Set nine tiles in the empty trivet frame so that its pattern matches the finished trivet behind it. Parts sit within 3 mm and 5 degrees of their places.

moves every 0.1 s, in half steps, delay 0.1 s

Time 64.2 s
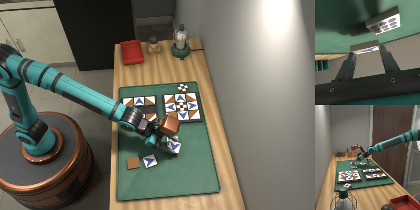C552 R514752395578557476530500595049

R463490533500522500500
R460492537500522500500
R454492542500528500500
R445492551498534500500
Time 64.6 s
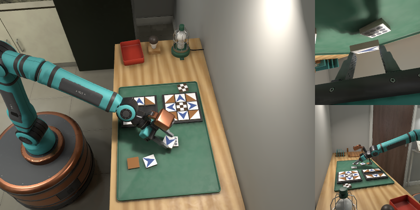C552 R508751401574558466542500591049

R436492558498540500500
R428490564498544500500
R424492567500546500500
R421494571500548500500
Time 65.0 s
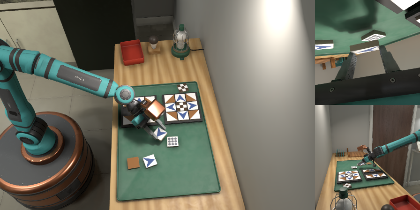C552 R497751410564557449562500579049

R421496571500550500500
R421496573500550500500
R419498573500550500500
R419500573500548500500
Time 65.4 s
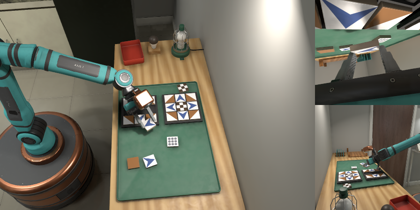C552 R484750423548557433582499558049

R419504573502548502500
R419506573502550502500
R421510571502548502500
R426516567502546502500
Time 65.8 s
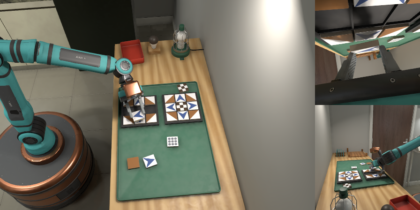C552 R471751435527557422595499533049

R434516558502540502500
R448516545502532502500
R465512529502520502500
R483508514
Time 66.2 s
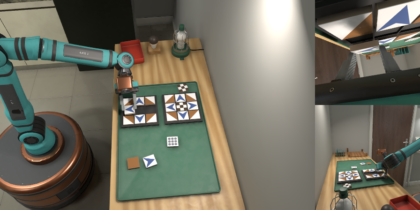C552 R461753445510557418599499511049

R491504505502504502500
hold
hold
hold
hold
